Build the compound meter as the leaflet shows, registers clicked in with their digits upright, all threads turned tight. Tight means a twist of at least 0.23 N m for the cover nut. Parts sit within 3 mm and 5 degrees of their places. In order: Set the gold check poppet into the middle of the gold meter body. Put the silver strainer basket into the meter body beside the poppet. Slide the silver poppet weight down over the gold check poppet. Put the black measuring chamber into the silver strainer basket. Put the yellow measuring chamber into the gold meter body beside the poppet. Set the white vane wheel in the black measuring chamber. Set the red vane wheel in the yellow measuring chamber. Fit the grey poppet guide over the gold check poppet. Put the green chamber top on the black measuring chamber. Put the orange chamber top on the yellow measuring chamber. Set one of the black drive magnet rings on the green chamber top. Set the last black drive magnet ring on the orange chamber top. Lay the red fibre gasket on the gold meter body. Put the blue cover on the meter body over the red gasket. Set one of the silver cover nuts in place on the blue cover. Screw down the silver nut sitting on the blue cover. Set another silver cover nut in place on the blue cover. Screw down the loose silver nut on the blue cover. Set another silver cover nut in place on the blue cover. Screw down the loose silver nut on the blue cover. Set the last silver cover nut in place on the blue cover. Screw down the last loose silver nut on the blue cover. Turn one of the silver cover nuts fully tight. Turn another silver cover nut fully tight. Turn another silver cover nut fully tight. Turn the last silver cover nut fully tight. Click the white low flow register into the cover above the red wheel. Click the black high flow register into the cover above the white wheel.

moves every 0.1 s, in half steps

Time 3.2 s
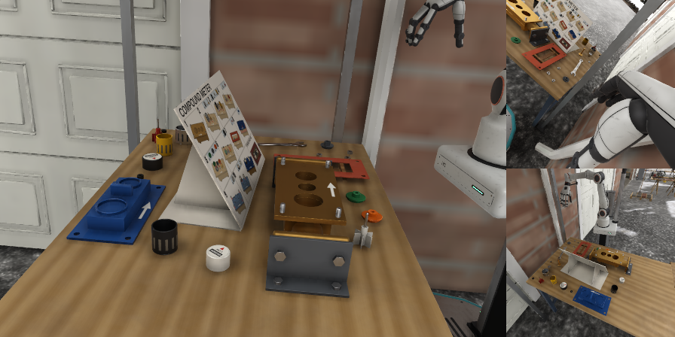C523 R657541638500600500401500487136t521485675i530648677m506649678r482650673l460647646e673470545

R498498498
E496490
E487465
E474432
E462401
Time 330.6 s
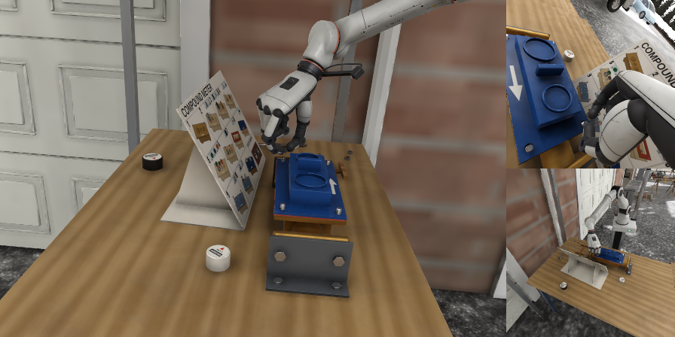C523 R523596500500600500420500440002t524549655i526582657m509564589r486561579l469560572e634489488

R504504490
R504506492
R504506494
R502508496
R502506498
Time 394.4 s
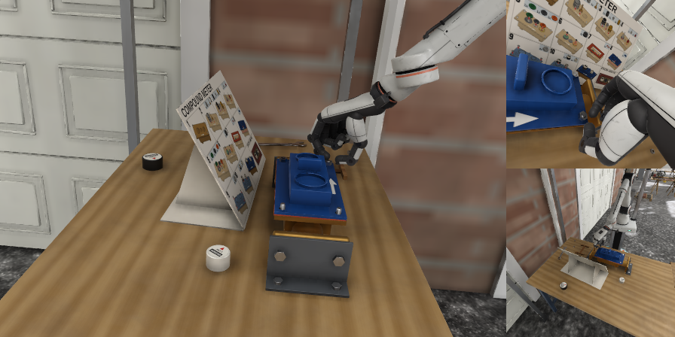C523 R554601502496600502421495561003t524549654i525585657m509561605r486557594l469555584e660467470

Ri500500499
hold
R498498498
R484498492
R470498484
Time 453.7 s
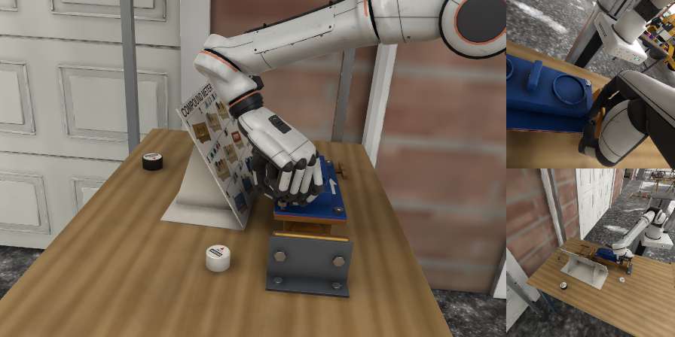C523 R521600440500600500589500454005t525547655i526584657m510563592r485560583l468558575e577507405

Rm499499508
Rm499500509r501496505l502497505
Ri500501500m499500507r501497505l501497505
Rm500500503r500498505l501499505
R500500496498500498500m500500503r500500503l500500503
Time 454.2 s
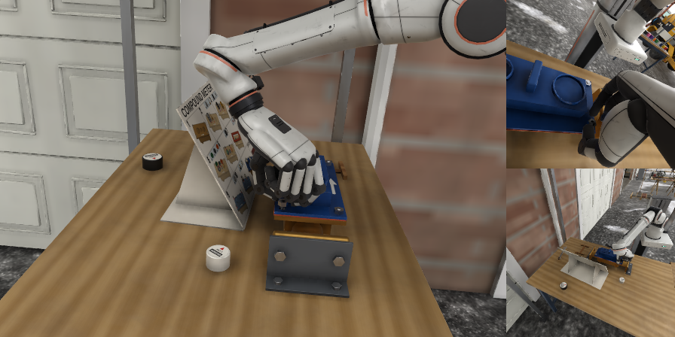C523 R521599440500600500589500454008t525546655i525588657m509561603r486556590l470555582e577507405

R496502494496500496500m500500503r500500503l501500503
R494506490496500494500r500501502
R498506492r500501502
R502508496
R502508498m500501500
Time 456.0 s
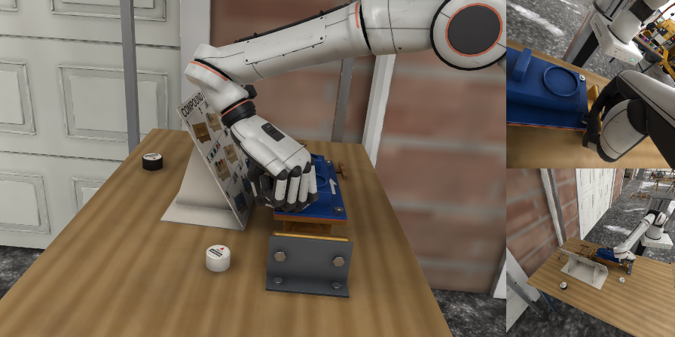C523 R519602435503600497589496454000t522559650i527574651m509562600r486557590l470555581e575511404

R524494548t505516492i503486493m500500496r500500496l501501496
R510496552t506513495i502489495m500500496r500500496
R494498540t506509496i501491496m500500496r499501496l500501497
R486500520t506504498i501493498m500500496r499501496l500501497
R492500500t506498500i501495500m500500496r500501496l500501497
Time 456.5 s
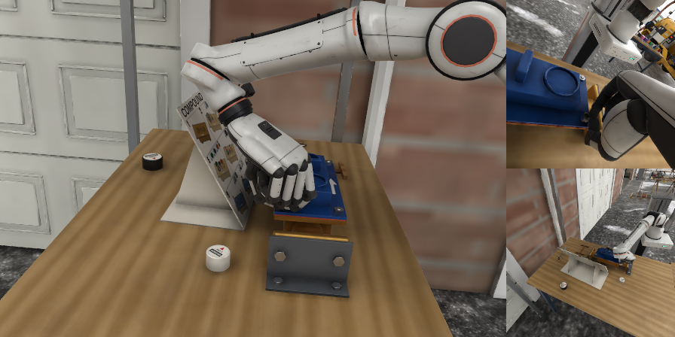C523 R518601435504600499588496453000t521562651i526578654m509562594r486557583l470557576e574514405

R508500496t504494501i500499501m500500496r500501496l500501497
R528500510t502493502i500501501m500501496r500501496l500501497
R532498530m500502498r499502499l500501499
R523500548i500502501m500501503r499502502l501500502
R507504544i500500501m500500506r500501505l501499504
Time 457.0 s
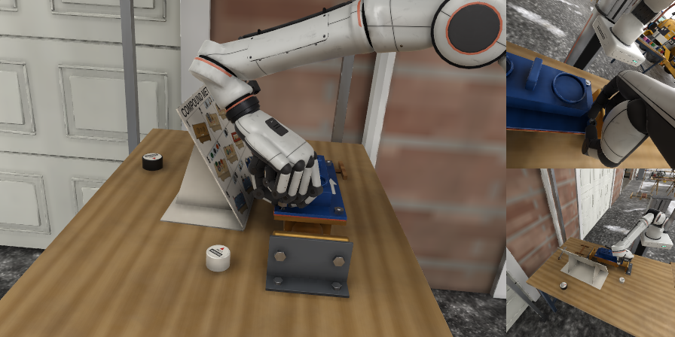C523 R521601441504600499589496454001t522550655i526581656m509563592r486559582l469558574e576510406

R486504514m500499507r500499506l501498505
R474500478t501499500i499502500m500500508r500500507l500499506
R483498458500500500500t500495501i499504500m500500505r500499506l500499504
R502498496500500500500i499502499m500500508r500501505 B500500500
Rm500500503r500500503l500500502
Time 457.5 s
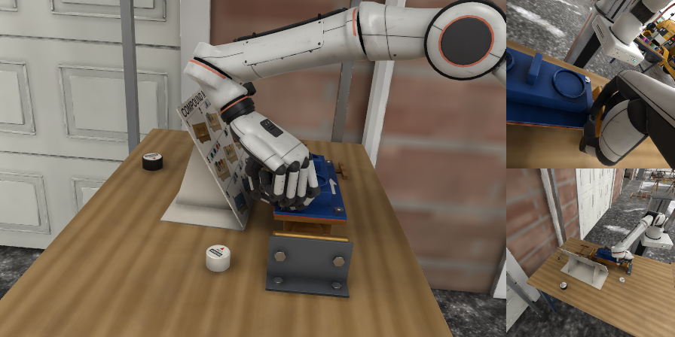C523 R519602441504600498588495454005t524549655i525589658m509562603r486559591l469556581e574514406

R506500518i500497498m499500503r500500503l501500502
Ri500496498m499500502l501500502
Ri500495498r500499501l501500502
Ri501494498r500499501l500499502
Rm500500501
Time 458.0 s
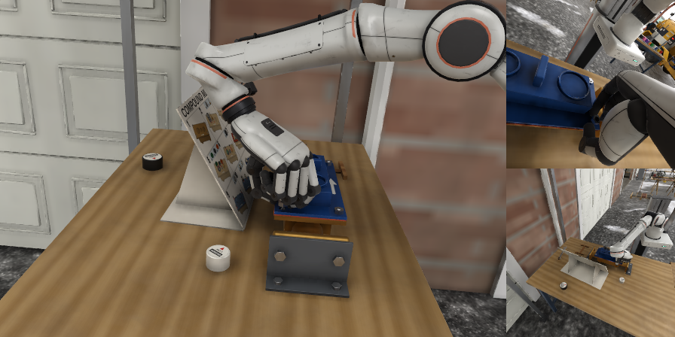C523 R519602441504600498588495454005t524549655i525588657m509562605r486558594l470556584e574515407

R506496494i501493498
R516496480
R518494480i500494498l501500500
R512494508
R500498522i499501501
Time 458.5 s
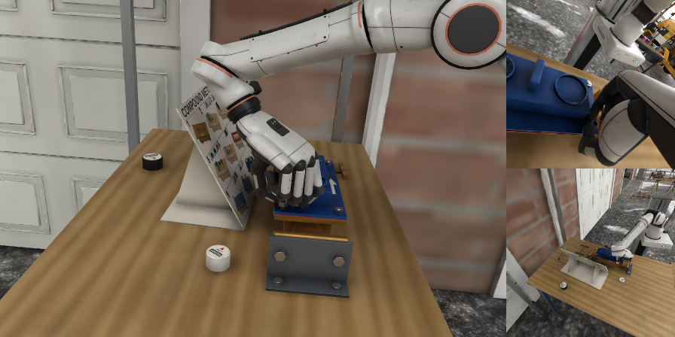C523 R521601440504600498589496454003t525547656i526581655m509562605r486557594l470555584e576511406

R482500506t500503499i500503501
R472500478t500501499
R483500460
R499496460i500496498
R520496488i500495498
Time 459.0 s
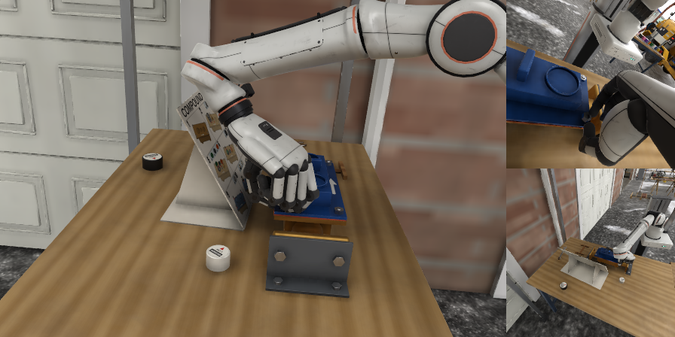C523 R518601436504600498589495454003t525549654i526585657m509562605r486557594l470555584e574513405

R532496518
R522496538i500499500
R504500536
R482502508t502504499
R472500478
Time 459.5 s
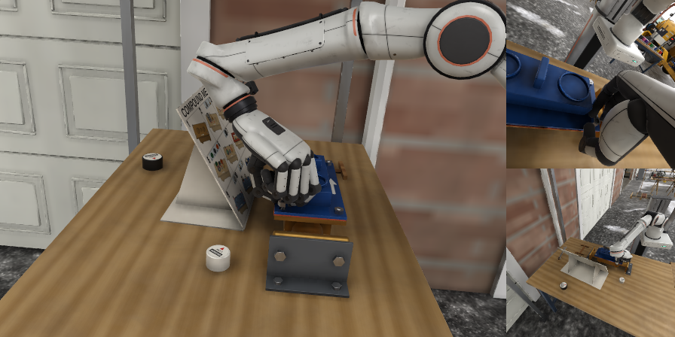C523 R520601442504600498588495454003t524549654i526585657m509562605r486557594l470555584e574514407

R483498460t500500501
R499496458
R520496488i500494498
R530496518i500498500
R522496538t500500499
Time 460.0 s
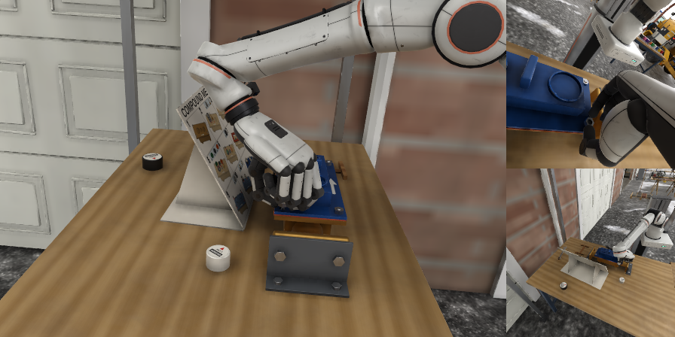C523 R521601438504600499589496454007t522545656i525584657m509562605r486557594l470555584e576510405

R504500534t502504498
R482502508t502504498i500500499
R472500478t501501500
R483498460
R499496458i500496499
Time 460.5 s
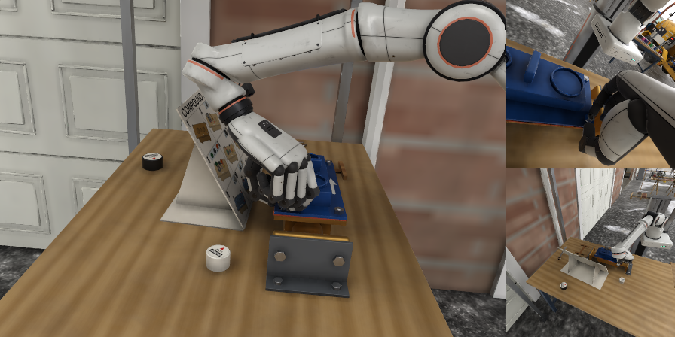C523 R518601437504600498589495454004t525549655i525587657m509562605r486557594l470555584e574515406

R522496488i500494498
R532496518i500498500
R520496538
R502500534
R482500508t501504498
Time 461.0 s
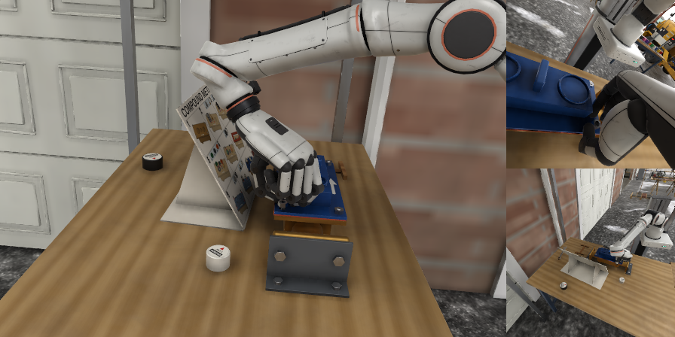C523 R521601442504600498588495454003t525549655i525585657m509562605r486557594l470555584e575512407

R474500478
R485500460t499500500
R497498458t500499501
R520496488i500495498
R532496518i500498499
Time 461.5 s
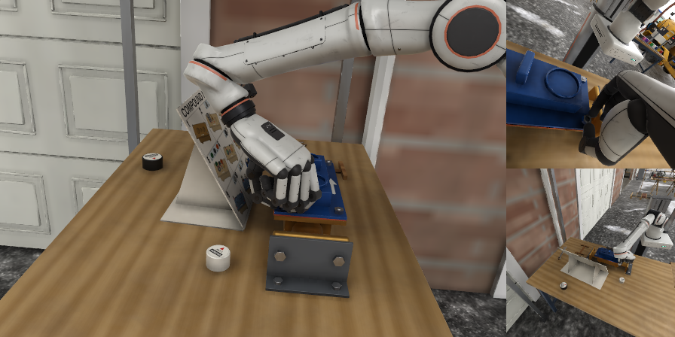C523 R520601436504600499589496454006t523546656i525585657m509562605r486557594l470555584e575511404

R522496538i500499500
R502498536t502504498
R480500508t501505498
R472500478t500502499
R485500458t500501500i500500499
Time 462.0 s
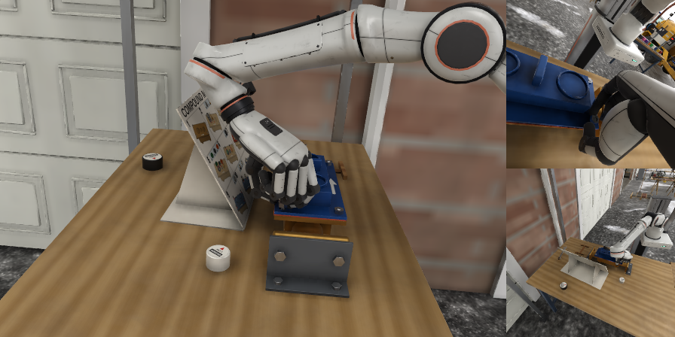C523 R519601440505600498588495454005t525550654i525589659m509562606r486557594l470555584e574516407

R493498452t500499500i500496498
R498498472i500495497
Ri500498499
Ri500499500
hold
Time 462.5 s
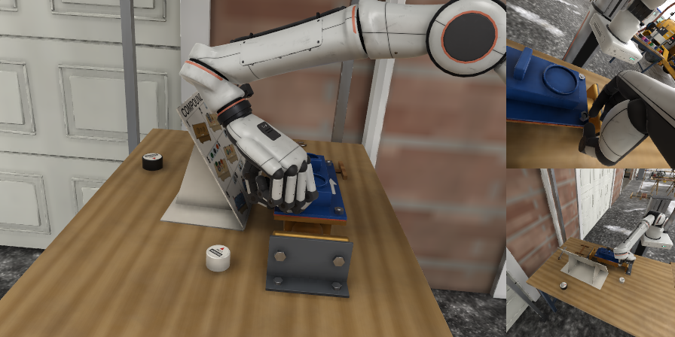C523 R518601435504600498589495454003t525549654i525585656m509562605r486557594l470555584e574513404

R508498502
R524496512
R532496524
R520496538
R502500534t502505499
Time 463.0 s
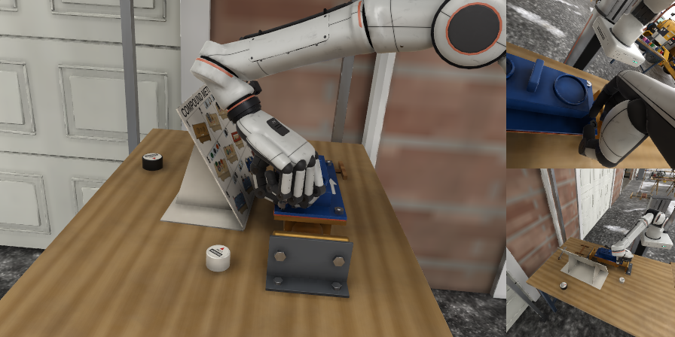C523 R522601441504600498589496454005t524547655i525585657m509562605r486557594l470555584e576510406

R480502508
R472500478t500501500
R485500460
R499496458
R520496488i500494498
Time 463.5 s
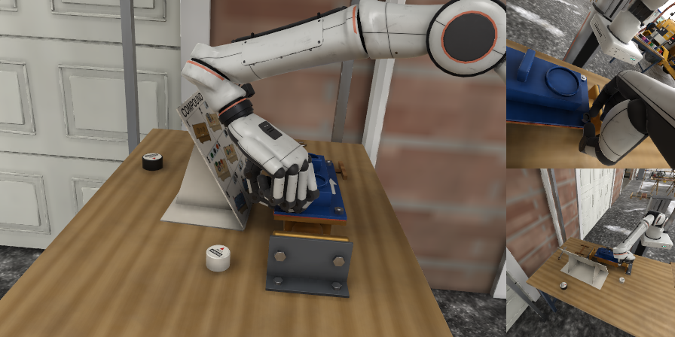C523 R519601436504600498589495454003t524549655i525585657m509562605r486557594l470555584e574513405

R530496518i500498499
R520496538i500499500
R504500534
R482502508t502504499
R472500478t501501500
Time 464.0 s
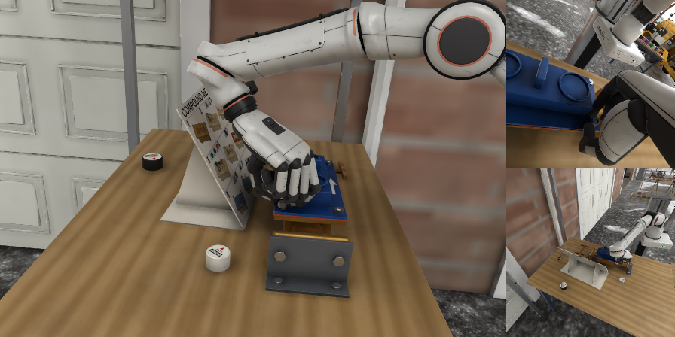C523 R520601442504600498588495454003t524549655i525585657m509562605r486557594l470555584e574515407

R483500458
R499496458t500499500
R520496488i500495498
R532496518i500498499
R520496538i500499500
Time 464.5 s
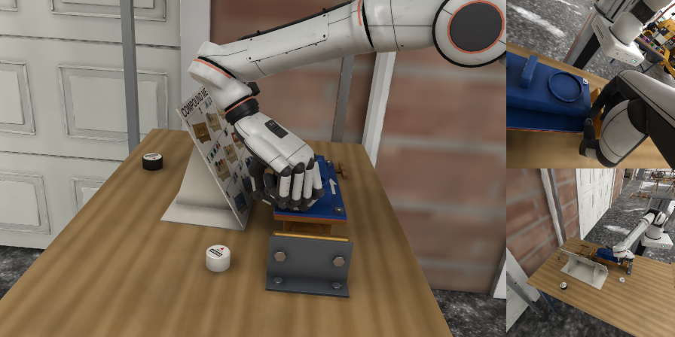C523 R521601438504600499589496454007t523545656i525585657m509562605r486557594l470555584e576510405

R504500536t502504499
R482502506
R472500478
R483498460
R499496458i500496498
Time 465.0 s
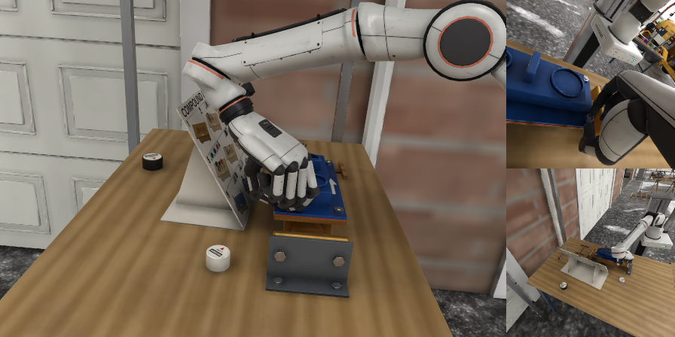C523 R518601438504600498588495454005t525549654i525589659m509562606r486557594l470555584e574515406

R520498486i501494497
R530498518i500498499
R520496538i500499500
R504500536
R482502508t502503499
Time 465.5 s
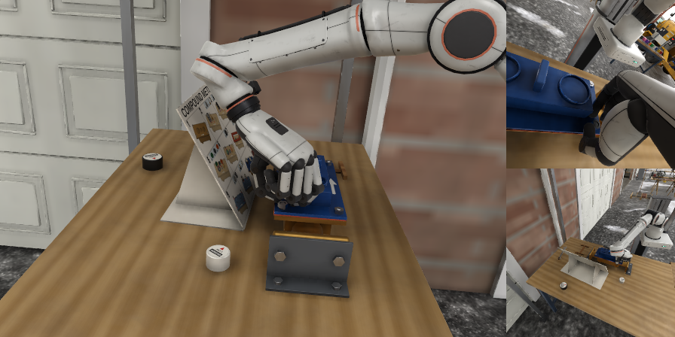C523 R521601442504600498588495454003t524549655i525585657m509562605r486557594l470555584e575512407

R472500478
R483498458t500499500
R497498454t499500500
R520496486i500494498
R532496518i500498499
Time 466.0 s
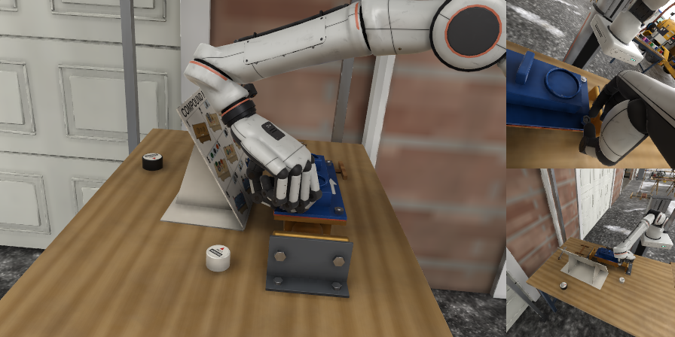C523 R519602436504600499589495454003t524549655i525585657m509562605r486557594l470555584e575511404

R520496538
R502500536t503504499
R482502508t503504499i500501500
R474500478t501501500i501500500
R483498458
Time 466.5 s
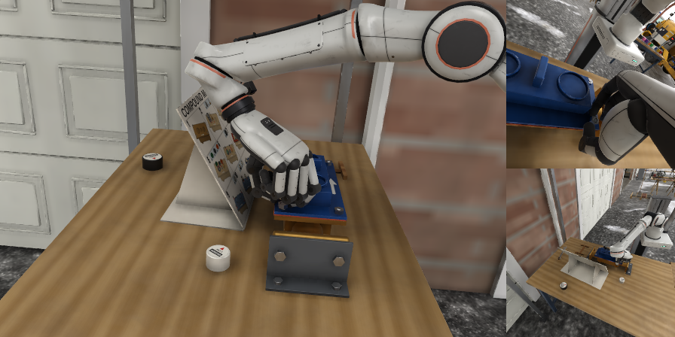C523 R519601440504600498588495454005t525550655i526589658m509562606r486557594l470555584e574515407

R495498454t499499500i499496499
R520498486i499495498
R532496520
R522496538i500499500
R504500536t504504499
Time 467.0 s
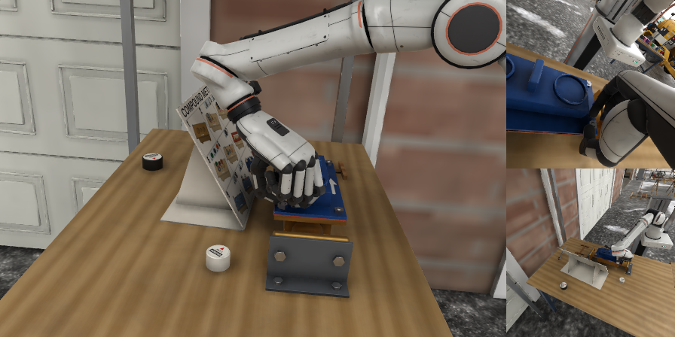C523 R521601440504600499589496454006t523546655i525585656m509562605r486557594l470555584e576510406

R480502506
R472500478t501501500
R483498458
R497498458
R520496488i501494498
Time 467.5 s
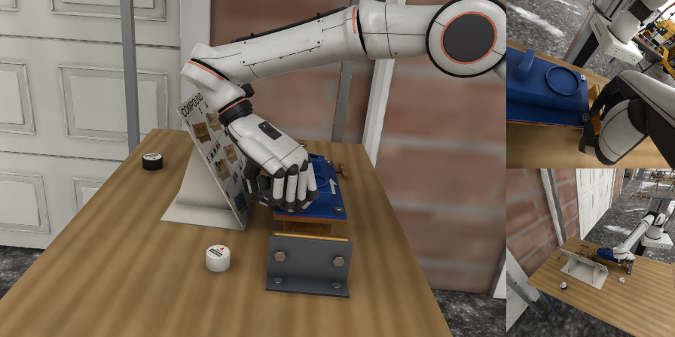C523 R518602436504600498589495454003t525549655i525586657m509562605r486557594l470555584e574513405

R532496518i500498499
R522496538
R504500536
R482502508t501503499i500501500
R472500478
